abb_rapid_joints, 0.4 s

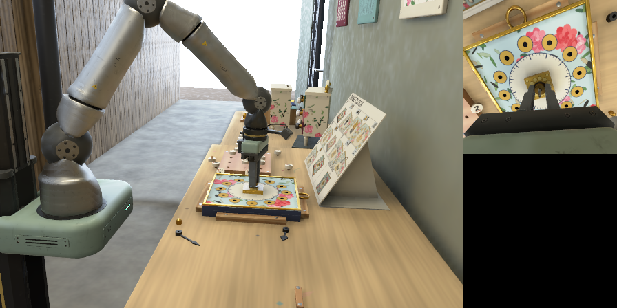R joints -26 25 -7 110 5 45 30, 489 167 61, 0 0 -100, -23 -97 0, 21. Torso joints 475. Base. Camera 519 -937 453, -8 96 -28, 100 9 3
MoveAbsJ [-26.3,25.5,-7.3,109.6,4.6,44.9,29.7], vmax, fine, tool0;
g_MoveTo 20.7;
Set_torso [474.6];
Set_base [0.0,0.0,0.0];

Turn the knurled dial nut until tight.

MoveAbsJ [-35.2,26.3,-18.4,109.7,11.5,45.6,73.0], vmax, fine, tool0;
g_MoveTo 15.9;
Set_base [0.0,-0.2,0.0];
